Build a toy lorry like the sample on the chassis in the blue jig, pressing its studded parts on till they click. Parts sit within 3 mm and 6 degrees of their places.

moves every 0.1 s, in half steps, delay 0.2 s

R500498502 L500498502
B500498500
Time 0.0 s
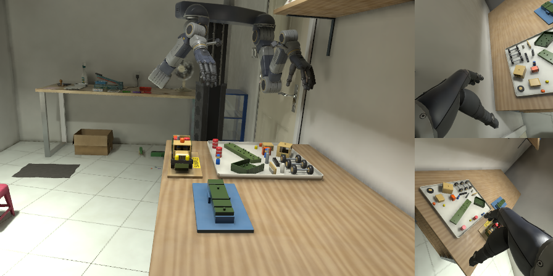C515 R503529578500600501544500410096t515488623i521606624m504606625r487607622l472604602e445530635 L602528591500600500456500590096t515512623i521394624m504394625r487393622l472396602e590535666

B499494501
L500500504 B498489503
B498483505
L496498502 B497477506
R496500502 B496471508
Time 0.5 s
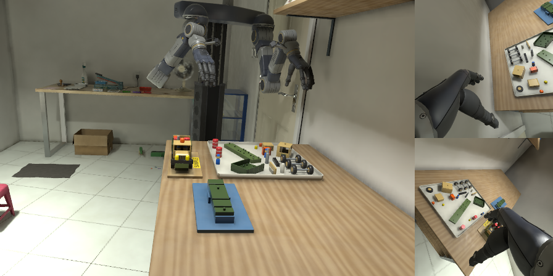C515 R501529577500600501545501411096t515488623i521606624m504606625r487607622l472604602e442530634 L600528591500600500456500590096t515512623i521394624m504394625r487393622l472396602e588535665

B495466509
B495461510
B494457511
B494453513
B494449514
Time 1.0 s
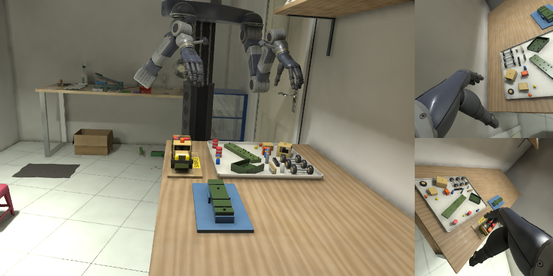C515 R487529571500600501548500412096t515488623i521606624m504606625r487607622l472604602e429530626 L586528588500600500453500588096t515512623i521394624m504394625r487393622l472396602e573535662

B493445514
R498500500 B492442515
B492440516
B492437516
B492436516
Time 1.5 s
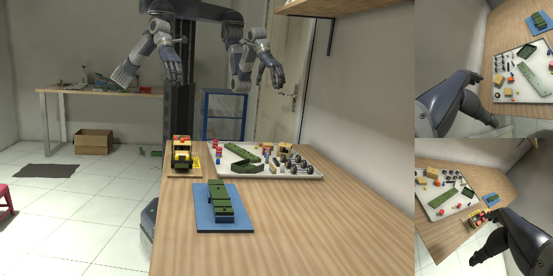C515 R466529559500600501552501415096t515488623i521606624m504606625r487607622l472604602e405530611 L564528581500600500448500585096t515512623i521394624m504394625r487393622l472396602e548535655

B492435517
B492434518
B492433518
B492434517
B491436517
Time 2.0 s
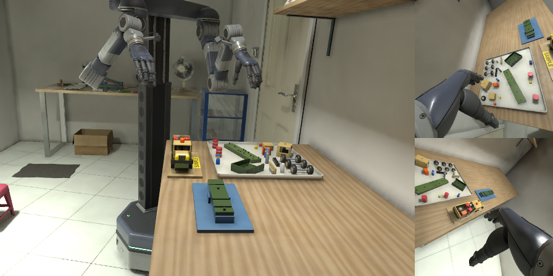C515 R442529543500600501558501418096t515488623i521606624m504606625r487607622l472604602e378530591 L538528572500600500442500582096t515512623i521394624m504394625r487393622l472396602e517535644

B491437517
B492438516
B493441515
B493444515
B493447514
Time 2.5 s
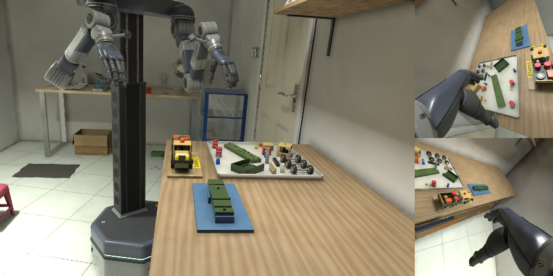C515 R418529526500600501563500422096t515488623i521606624m504606625r487607622l472604602e351530570 L512528561500600500437500578096t515512623i521394624m504394625r487393622l472396602e487535632

B494451513
B494455512
B495459511
B495464509
B496470508
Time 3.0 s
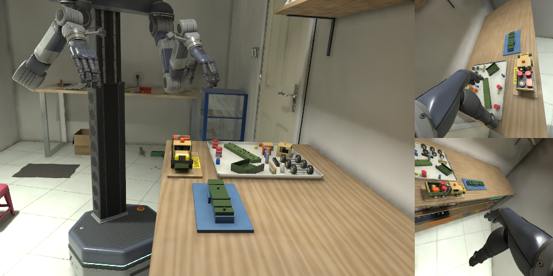C515 R401529511500600501567500426096t515488623i521606624m504606625r487607622l472604602e331530552 L493528551500600500433500575096t515512623i521394624m504394625r487393622l472396602e463535620

B497475507
B497480505
B498485503
B499491502
hold
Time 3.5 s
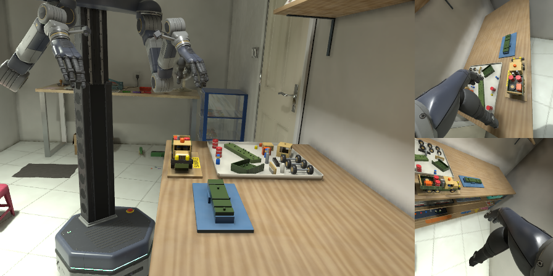C515 R392529503500600501569501427096t515488623i521606624m504606625r487607622l472604602e321530541 L483528546500600500431500573096t515512623i521394624m504394625r487393622l472396602e451535613

hold
hold
hold
hold
hold
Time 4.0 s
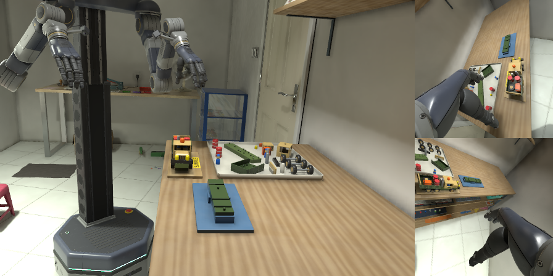C515 R392529503500600501569501428096t515488623i521606624m504606625r487607622l472604602e319530539 L483528545500600500431500573096t515512623i521394624m504394625r487393622l472396602e449535612

B502499500
B506495501
B513489503
B520484505
B527480506
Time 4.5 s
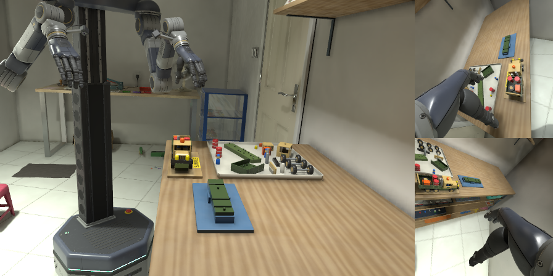C515 R392529501500600500569500428096t515488623i521606624m504606625r487607622l472604602e319530538 L483528544500600500431500573096t515512623i521394624m504394625r487393622l472396602e449535611

B532475507
B537471508
B541468509
B546465510
B549462511
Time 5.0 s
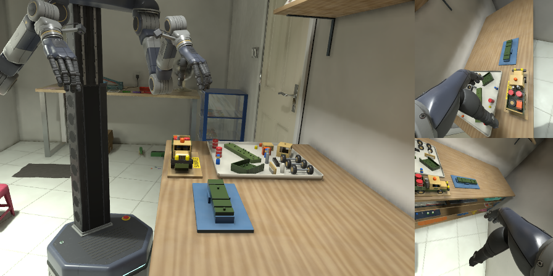C515 R398529480500600501571500429096t515488623i521606624m504606625r487607622l472604602e323530517 L487528525500600500429500571096t515512623i521394624m504394625r487393622l472396602e451535593

B552460512
B554458512
B555457512
B555457512
B555458513
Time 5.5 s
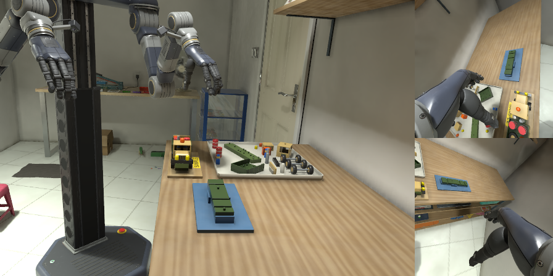C515 R408529445500600501574501433096t515488623i521606624m504606625r487607622l472604602e332530481 L496528494500600500426500568096t515512623i521394624m504394625r487393622l472396602e456535562

B554459512
B551460511
B548462511
B545465511
B541469509
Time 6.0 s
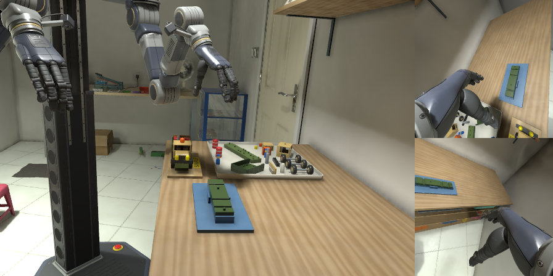C515 R420529410500600501577501436096t515488623i521606624m504606625r487607622l472604602e343530442 L506528463500600500423500564096t515512623i521394624m504394625r487393622l472396602e463535529

B536472508
B531476507
B525480506
B519485504
B512491502
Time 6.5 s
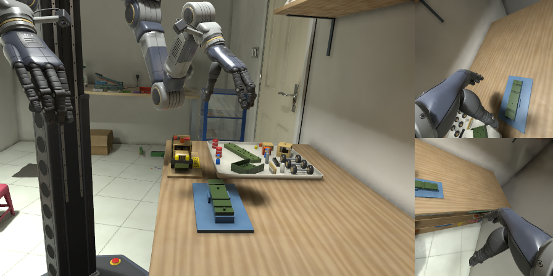C515 R430529386500600501579501439096t515488623i521606624m504606625r487607622l472604602e352530413 L513528442500600500421500562096t515512623i521394624m504394625r487393622l472396602e469535505

B506496501
L500498508
hold
hold
hold
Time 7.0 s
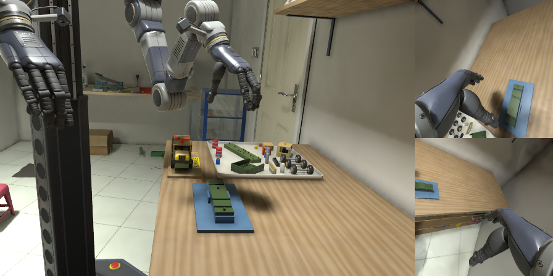C515 R432529381500600501579500439096t515488623i521606624m504606625r487607622l472604602e355530406 L515528437500600500421500561096t515512623i521394624m504394625r487393622l472396602e471535498

hold
hold
R500498504
hold
hold
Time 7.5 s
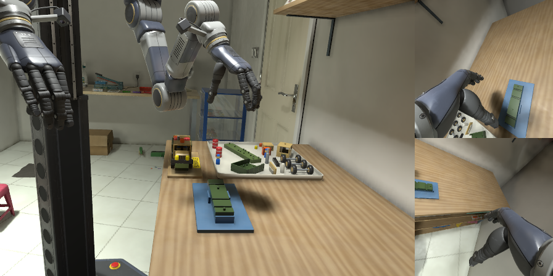C515 R432529381500600501579501439096t515488623i521606624m504606625r487607622l472604602e354530406 L515528437500600500421500561096t515512623i521394624m504394625r487393622l472396602e471535498

hold
L502498500
L506496496498500500500
L512492493496500498500e518494503
L523488487494498496500e532490508
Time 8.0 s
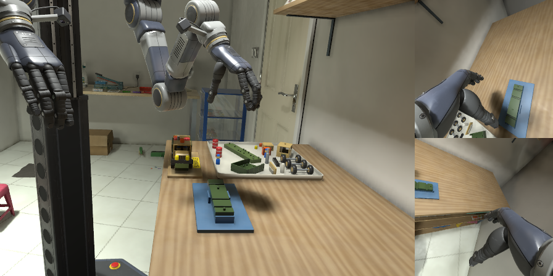C515 R432529381500600501579500439096t515488623i521606624m504606625r487607622l472604602e355530406 L515528437500600500421500561096t515512623i521394624m504394625r487393622l472396602e471535498

L533486484492496496500e540484510
L541488480492496496500e547480514
L551490483492496496500e557476521
L561494489492492496500e563472529
L572500500494490496500e566468540
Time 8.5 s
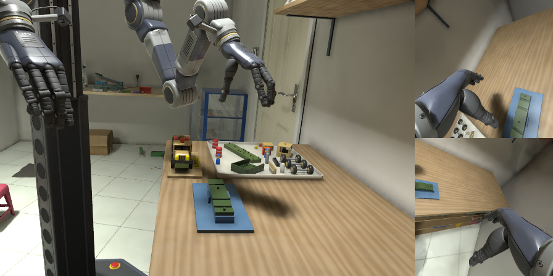C515 R432529381500600501579500439096t515488623i521606624m504606625r487607622l472604602e355530406 L524525432504600495419506559096t515512623i521394624m504394625r487393622l472396602e480532500

L581510512496486498500e567464552
L589522529498482500500e565460561
L598532549500478502500e560458571
L603540569500474504500e554456579
L605548592502472504500e546454585
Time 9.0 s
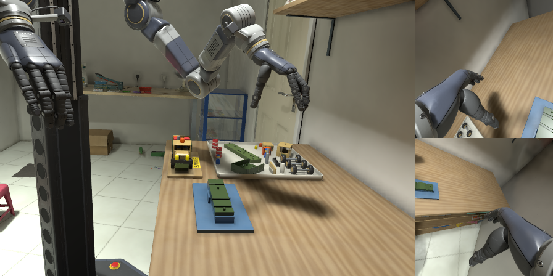C515 R432529381500600501579500439096t515488623i521606624m504606625r487607622l472604602e354530406 L546528434506600493413509548096t515512623i521394624m504394625r487393622l472396602e498522512

L602552612504468504500e535454588
L597552627504466506500e526454585
L587550637504464506500e516456581
L575544638504466504500e508460575
L559538629504468502500e503466564
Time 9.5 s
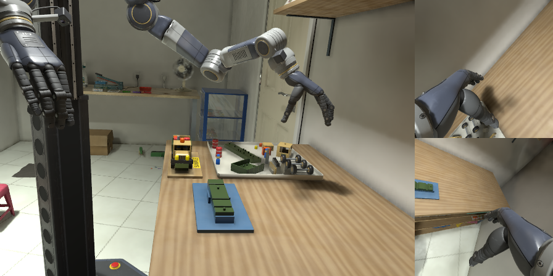C515 R432529381500600501579500439096t515488623i521606624m504606625r487607622l472604602e354530406 L574542463502600497402503520096t515512623i521394624m504394625r487393622l472396602e509510536

L544530614502472502500e499470554
L531520594502478502500e498476540
L521512567502484500500e499484526
L508506534502492500500e499492512
hold
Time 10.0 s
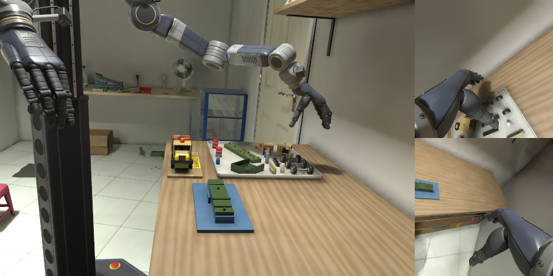C515 R432529381500600501579500439096t515488623i521606624m504606625r487607622l472604602e355530406 L588551494500600500400500494096t515512623i521394624m504394625r487393622l472396602e509501553

L498498502500500500500
L498498500
hold
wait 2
L496498500
L494496500
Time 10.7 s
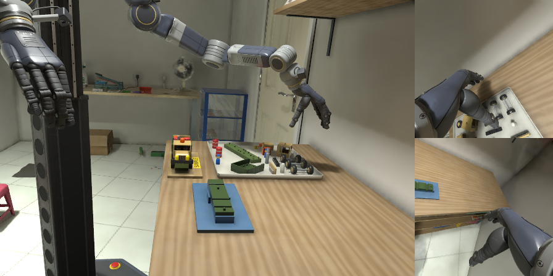C515 R432529381500600501579500439096t515488623i521606624m504606625r487607622l472604602e355530406 L589552497500600500400500492096t515512623i521394624m504394625r487393622l472396602e509500555

hold
hold
hold
R498506500 L498506502
R498520500e500518500 L498520502e502518496
R498536502e500536498 L498536500e502536496
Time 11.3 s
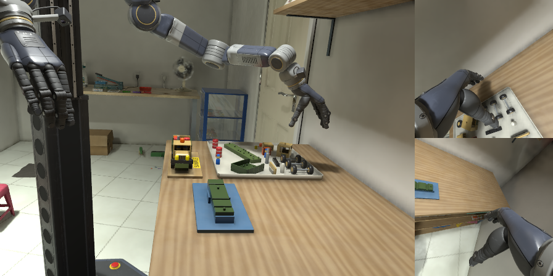C515 R432529381500600501579500439096t515488623i521606624m504606625r487607622l472604602e355530406 L588552497500600500400500492096t515512623i521394624m504394625r487393622l472396602e509500555

R498548502e502548502 L498546500e500546496
R498550500e502548506 L498548500e500546496
R498548500e500546504 L498546500e500544496
R498542502e500542500 L498540500e500542496
R496532502e503534490 L498530502e502538498
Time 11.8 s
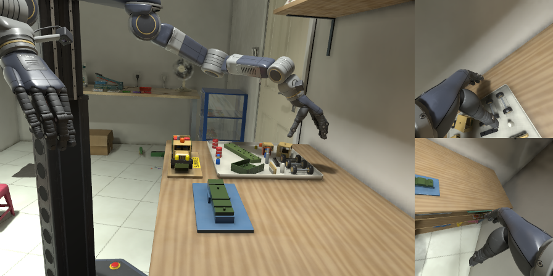C515 R432539381500600501579501439096t515488623i521606624m504606625r487607622l472604602e354540407 L588562497500600500400500492096t515512623i521394624m504394625r487393622l472396602e509510555

R498516502e503522482 L498516502e504524500
Le504508498
R498498500
hold
hold
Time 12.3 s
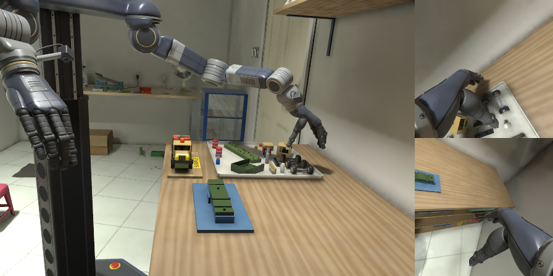C515 R432546381500600501579500439096t515488623i521606624m504606625r487607622l472604602e355548405 L588569497500600500400500492096t515512623i521394624m504394625r487393622l472396602e509518555

hold
hold
Li501500500r500513502l500503502
Li502500500m501500500r501546492l502524507
Lm502500500r502561468l506556494
Li502500500r502550450l507561465
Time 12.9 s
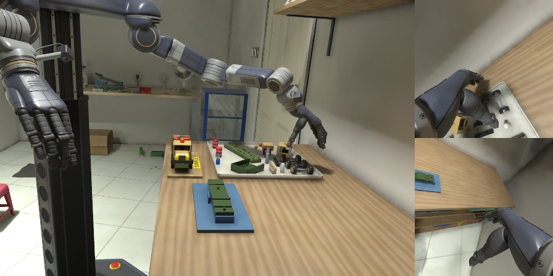C515 R432546381500600501579501439096t515488623i521606624m504606625r487607622l472604602e355548406 L588569497500600500400500492096t515512623i521394624m504394625r487396622l472396603e509517555

Lr501521456l504539454
Lr501505475l502510464
Ll500500488
Lt500499501i500503501m500502500r501500496l501499494
L498508500t500490501i500508501m500510500
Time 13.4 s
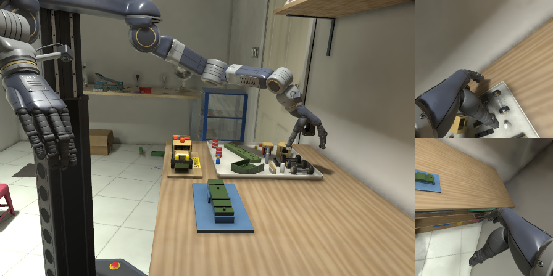C515 R432546381500600501579500439096t515488623i521606624m504606625r487607622l472604602e355548406 L588569497500600500400500492096t515512623i524395624m506394625r489460570l478462565e509517555

L498524500t500489501m500512500
L498540502t500492501i500505500m500505500
L500548502500498498500t500496500i500504500m500504500
L500546502t500494501m500503500r500500499
L498532500t500499500i500501500m500501500
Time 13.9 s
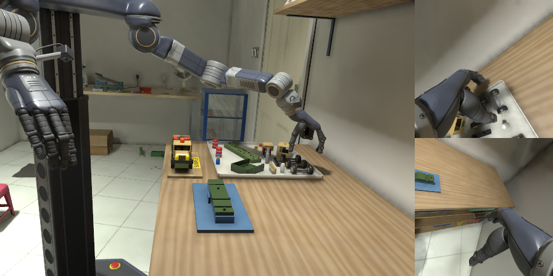C515 R432546381500600501579500439096t515488623i521606624m504606625r487607622l472604602e355548406 L588574497500600500400500492083t515502624i524403625m506404625r490460566l479461559e508520554

L498518500500500500500i500501500m500501500
Li500501500
hold
hold
L494512500
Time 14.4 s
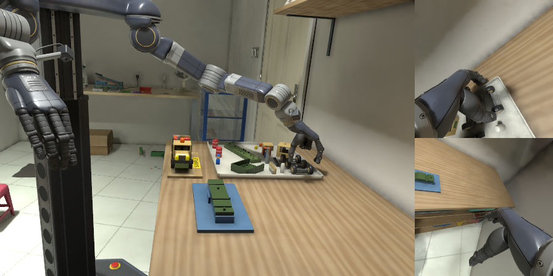C515 R432546381500600501579500439096t515488623i521606624m504606625r487607622l472604602e355548406 L588582497500600500400500491079t515500624i524406626m506406625r490460566l479461559e507523552

L492524498500502500500
L494528496e500506492
L498524498e502502492
L498514500
hold
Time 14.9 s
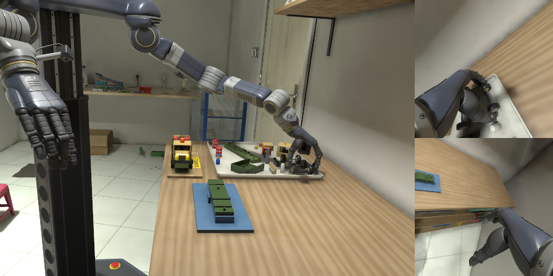C515 R432546381500600501579500439096t515488623i521606624m504606625r487607622l472604602e355548406 L588587496500600500400500492079t515500624i524406626m506406625r490460566l479461559e506525551

L498498502
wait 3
Lt500495500i500504500m500505500
hold
Lt500495500i500504500m500505500
Lt500495500i500505500m500505500
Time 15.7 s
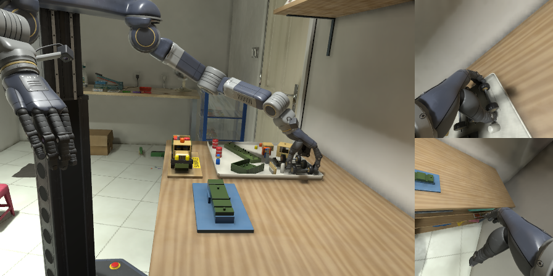C515 R432546381500600501579500439096t515488623i521606624m504606625r487607622l472604602e355548405 L588589496500600500400500492077t515499624i524407626m506407625r490460566l479461559e506525551

Lt500495500m501505500
Lt499500500i500499500m501500500
Lt500492500i500503500m500503499
Lt500483500i499507500m500507499r500500497l500500498
Lt501476499i499511500m499511499
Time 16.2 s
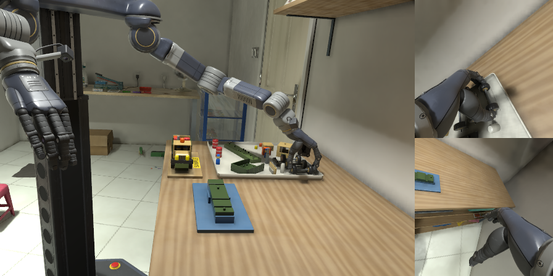C515 R432546381500600501579500439096t515488623i521606624m504606625r487607622l472604602e355548405 L588589496500600500400500492068t515496624i524412625m506412625r490460566l479461559e506525551

Lr500500497l501500497
L498484502t501478498i499512500m500512499r500500497
L498462502l501499497
L494436492r500500497
L483418475r500500497l500500498
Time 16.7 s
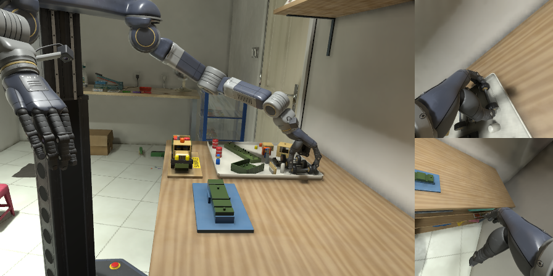C515 R432546381500600501579501439096t515488623i521606624m504606625r487607622l472604602e355548405 L587588496500600500400500492065t515493625i523412625m506412625r490460562l479461556e506525551

L467428448l500500498e519472487
L450460419t502477498r499499497l500500498e520482465
L439486401e517496447
L433496396e513504439
L429498400r500499499l500499499e511504435
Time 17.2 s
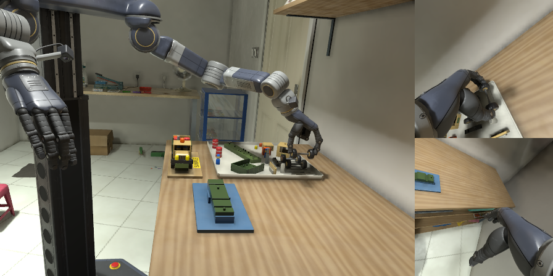C515 R432546381500600500579500439096t515488623i521606624m504606625r487607622l472604602e355548405 L581571486500600500400500492065t515493625i523413626m506413625r491460558l479460553e510519550

L425500404e508504432
L423500406e506502428
L421498408t501477498i500511500r500498499l500499499e502502426
L419498412e498502424
L414498415e492502423
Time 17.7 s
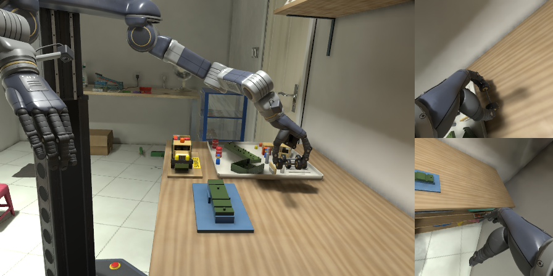C515 R432546381500600501579501439096t515488623i521606624m504606625r487607622l472604602e355548406 L562571458500600500400500492065t516493625i523413626m506413625r490458556l478459551e513520532

L410498419e486504421
L408498421e482500419
L406500425e478498419
L404500427e472498418
L407506435e466502424
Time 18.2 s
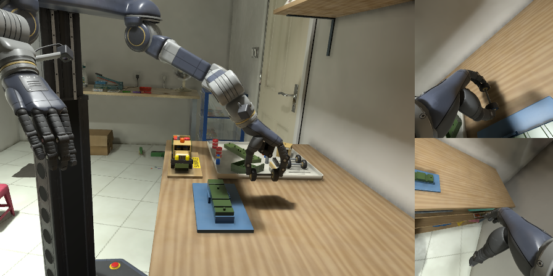C515 R432546381500600501579501439096t515488623i521606624m504606625r487607622l472604602e355548406 L539571434500600500400500492065t516493625i524413626m507413625r490457556l478458551e510521511

L415518443e462506432
L436530459e465512450
L467538480e475514473
L490532495e488510491
hold
